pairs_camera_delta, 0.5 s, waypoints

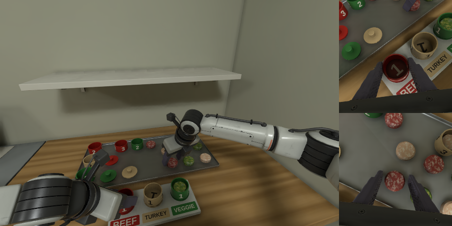R 10 199 620, -23 66 71, 85 -21 47, 60. L -140 258 443, 20 48 85, 95 14 -29, 59. Base. Camera 466, 0 -91 -41

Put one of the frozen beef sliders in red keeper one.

R: position x=-1 y=-2 z=-1 grip=-16 | L: position x=+0 y=-2 z=-1 grip=+15
